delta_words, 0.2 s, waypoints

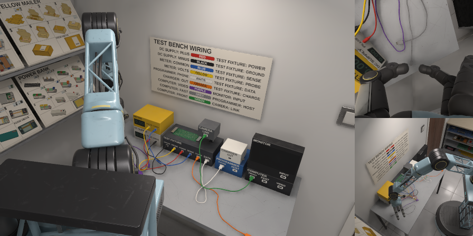R -334 812 1257, -6 100 -2, -90 -6 -43, 22, tips 0 -24 158, 30 122 159, 0 22 160, -30 125 157. Base. Camera 975, 1 52 86, 100 -2 0

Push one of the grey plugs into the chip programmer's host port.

R left 22 down 11 away 45 cw 1 close 1t500500500i500503497m500500500r500500500 B500500500
